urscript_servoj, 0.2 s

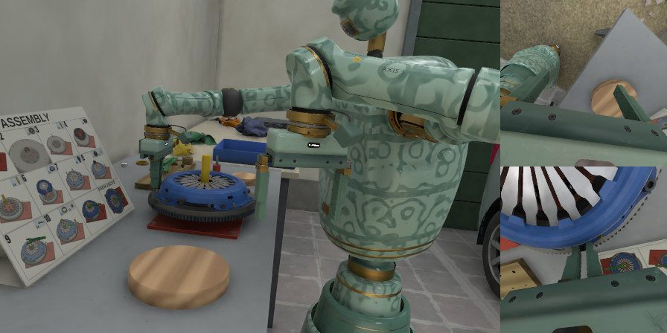R joints 88 23 -80 72 114 -111 -74, 587 -141 83, 0 0 -100, 37 93 0, 11. L joints 117 81 -98 126 137 -118 -3, 376 364 190, 0 1 -100, 100 3 0, 110. Torso joints 285. Base. Camera 589 902 386, -23 -95 -23, -97 22 9
servoj([1.5311, 0.4004, -1.4026, 1.2573, 1.9983, -1.9413, -1.2936]) # right
rq_move(230) # right
servoj([2.0448, 1.4191, -1.7172, 2.2071, 2.3862, -2.0564, -0.0561]) # left
rq_move(0) # left
set_torso([0.285])
set_base([0.000, 0.000, 0.0000])

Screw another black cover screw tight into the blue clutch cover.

servoj([1.5338, 0.4001, -1.4010, 1.2520, 2.0023, -1.9458, -1.2965]) # right
rq_move(196) # right
set_base([0.000, 0.000, 0.0005])
